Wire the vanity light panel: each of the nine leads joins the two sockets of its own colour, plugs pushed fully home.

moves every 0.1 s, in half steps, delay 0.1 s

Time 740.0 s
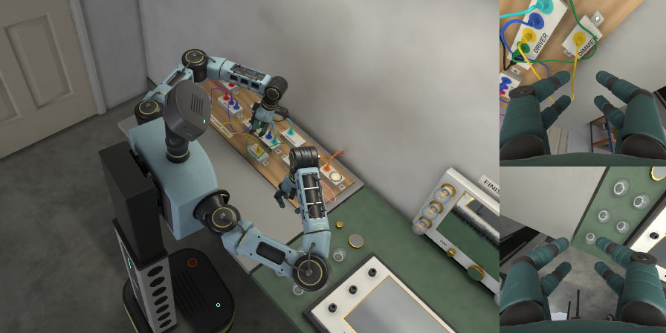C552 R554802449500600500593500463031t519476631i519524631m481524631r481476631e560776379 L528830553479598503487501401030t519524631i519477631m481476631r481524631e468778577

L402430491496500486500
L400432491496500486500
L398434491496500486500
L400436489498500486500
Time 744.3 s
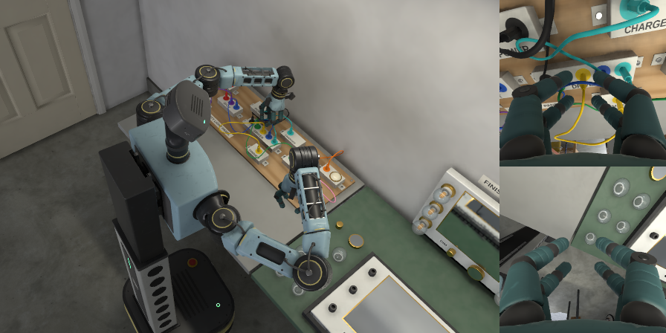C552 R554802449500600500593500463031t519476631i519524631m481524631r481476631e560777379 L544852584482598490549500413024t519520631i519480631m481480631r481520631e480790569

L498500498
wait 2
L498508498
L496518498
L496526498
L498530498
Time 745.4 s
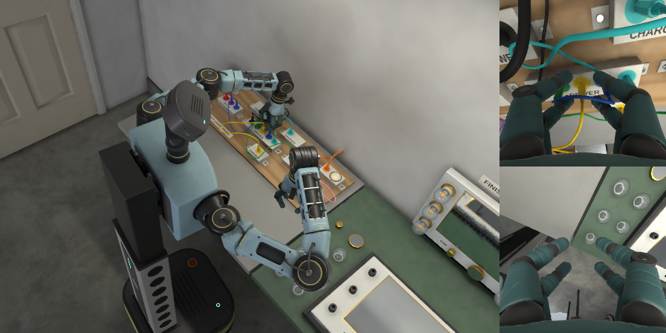C552 R554802449500600500593500463031t519476631i519524631m481524631r481476631e560777379 L544859584482598490550500413024t519520631i519480631m481480631r481520631e481793568

hold
hold
hold
L498498500
hold
hold
L498498500
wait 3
Lm500514497r500487498
Lm500517494r500483494
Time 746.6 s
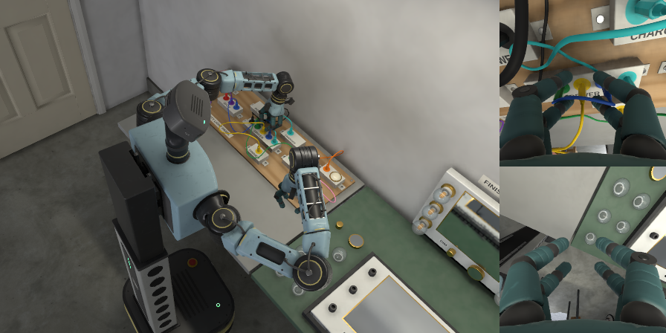C552 R554802449500600500593500463031t519476631i519524631m481524631r481476631e560777379 L544859584482598490549500413024t519520631i519480631m481480631r481520631e481793568

Lm500517493r500483493
Lm500514493r500485493
Lm500516491r500484491
Lm500516491r500484491
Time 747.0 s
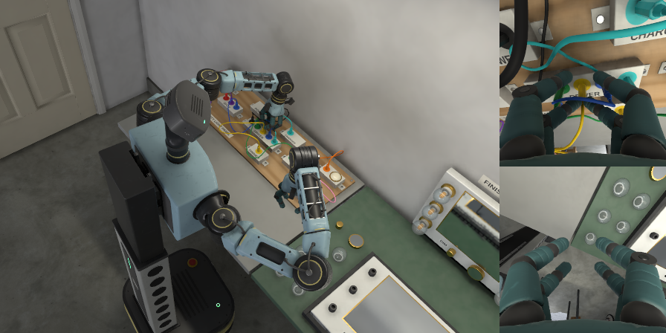C552 R554802449500600500593500463031t519476631i519524631m481524631r481476631e560777379 L544859584482598490549500413024t519520631i519480631m481491628r481509628e481793568

hold
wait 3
L496500498e508494496
L496506498
L496512498
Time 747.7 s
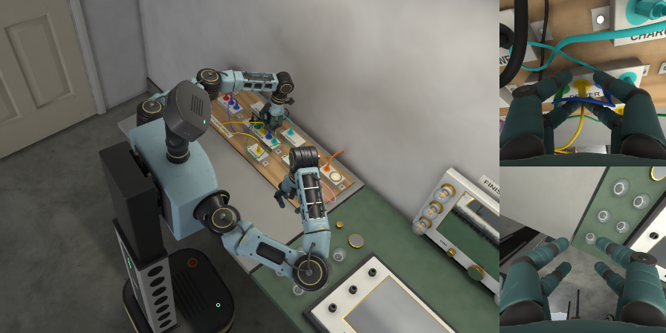C552 R554802449500600500593500463031t519476631i519524631m481524631r481476631e560777379 L544859584482598490549500413024t519520631i519480631m481492628r481508628e481793568

L498516498
L496522500
L496524500
L496526500
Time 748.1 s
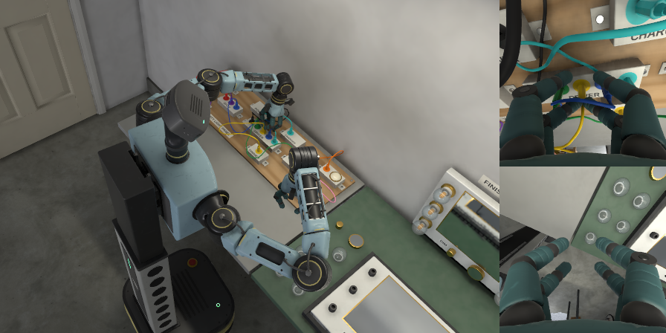C552 R554802449500600500593500463031t519476631i519524631m481524631r481476631e560776379 L544860584482598490549500413024t519520631i519480631m481492627r481508627e482793567

L496526500
L496526500
hold
hold
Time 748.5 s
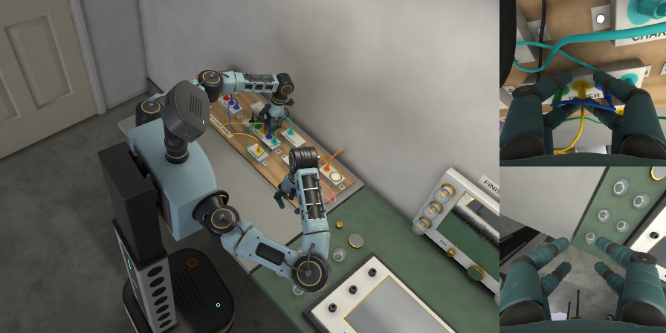C552 R554802449500600500593500463031t519476631i519524631m481524631r481476631e560777379 L544861584481598489549500413024t519520631i519480631m481492625r481507626e483793566

L498520502
L498516504
L498520504
L498524504
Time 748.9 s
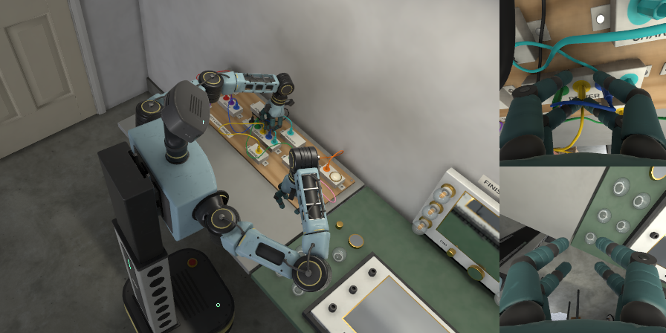C552 R554802449500600500593500463031t519476631i519524631m481524631r481476631e560777379 L544861584481598489549500413024t519520631i519480631m481492625r481507626e484794566

L498526504
hold
hold
hold
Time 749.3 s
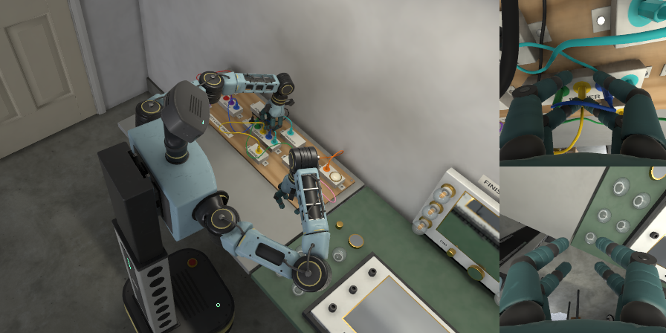C552 R554802448500600500593500463031t519476631i519524631m481524631r481476631e560777379 L545861584481598489549500413024t519520631i519480631m481492625r481507626e484794565

L496512500
L496500498
L496490498
L494484498
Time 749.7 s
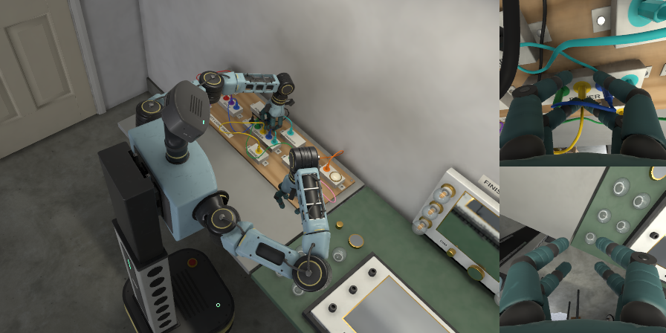C552 R554802449500600500593500463031t519476631i519524631m481524631r481476631e560777379 L545861584481598489549500413024t519520631i519480631m481492626r481507626e484794566

hold
L494488498
hold
hold
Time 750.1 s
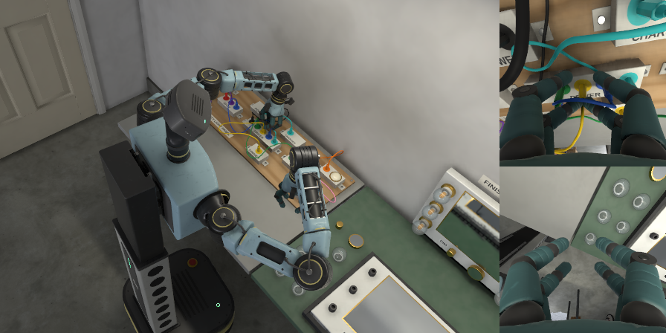C552 R554802449500600500593500463031t519476631i519524631m481524631r481476631e560777379 L544859584482598490549500413024t519520631i519480631m481493627r481508627e481793568

hold
L496494496
hold
L498498496
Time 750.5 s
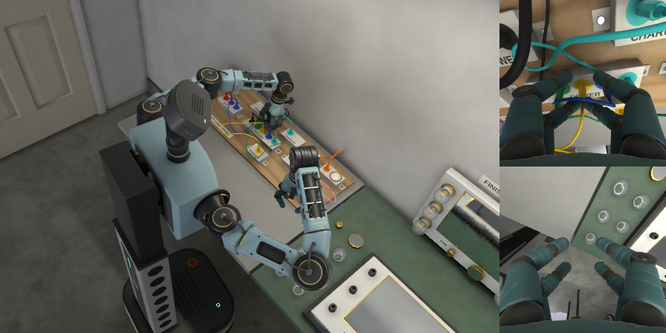C552 R554802449500600500593500463031t519476631i519524631m481524631r481476631e560776379 L544859584482598490549500413024t519520631i519480631m481493627r481507627e481792568

L498504496
L498510496
L498514496
L496518496
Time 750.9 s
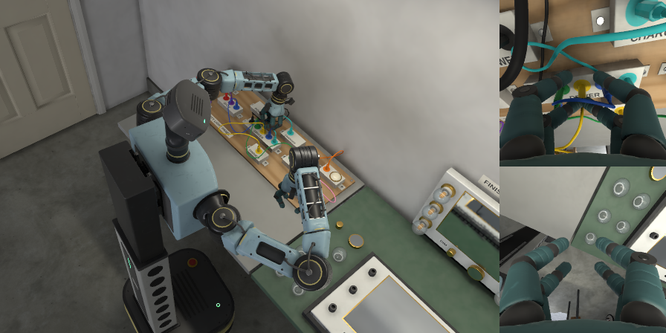C552 R554802449500600500593500463031t519476631i519524631m481524631r481476631e560776379 L545859584482598490549500413024t519520631i519480631m481493627r481506627e482793567

L496518496
L496518498
hold
hold
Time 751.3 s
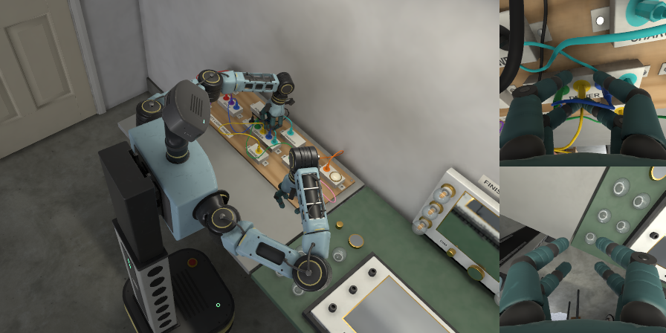C552 R554802449500600500593500463031t519476631i519524631m481524631r481476631e560776379 L545860584481598490549500413024t519520631i519480631m481493626r481506626e483793566

hold
hold
L498518500
L498522502
L498524502
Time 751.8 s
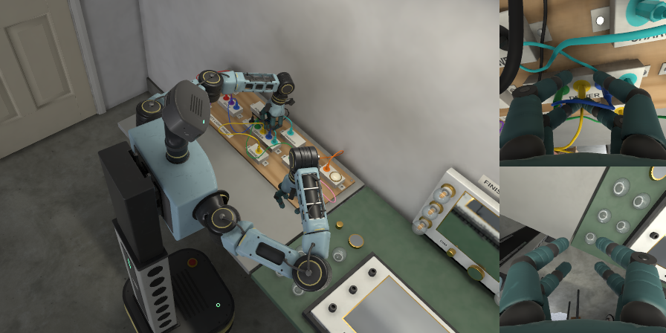C552 R554802449500600500593500463031t519476631i519524631m481524631r481476631e560777379 L545860584481598490549500413024t519520631i519480631m481493626r481506626e483793566

L496524502
L496524500
hold
hold
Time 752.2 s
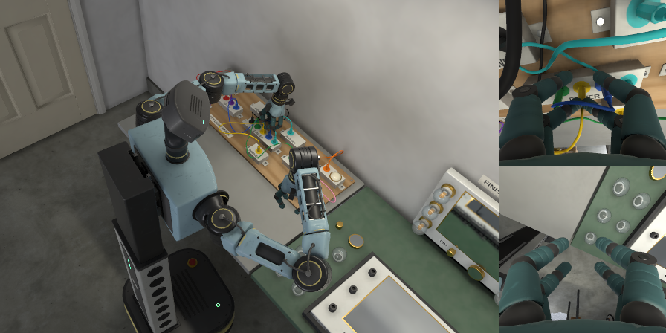C552 R554802449500600500593500463031t519476631i519524631m481524631r481476631e560777379 L545860584481598489549500413024t519520631i519480631m481492626r481506626e484794565

hold
L496510500t500503500i500498500m500482506r500520506
L496498500500500500500m500479507r500523507
L496496500i500498500m500476507r500527507
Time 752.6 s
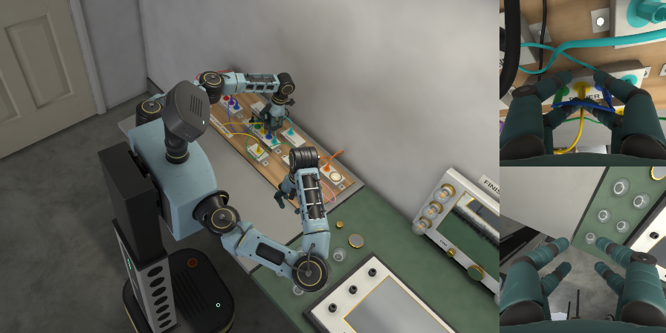C552 R554802449500600500593500463031t519476631i519524631m481524631r481476631e560777379 L545860584481598489549500413026t519521631i519479631m481490627r481510627e484794565

L496490498m500481504r500521503
L496486494m500488501
L494484494m500492501r500513501
L494488494m500494501r500511501
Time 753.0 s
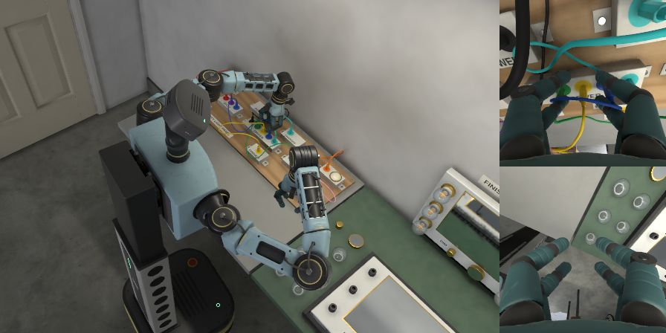C552 R554802449500600500593500463031t519476631i519524631m481524631r481476631e560777379 L544859585481598489549500413029t519523631i519478631m481472632r481525632e482793567

Lm500495501r500510501
Lm500497500r500507500
Lm500499500r500505500
Lm500501500r500503500
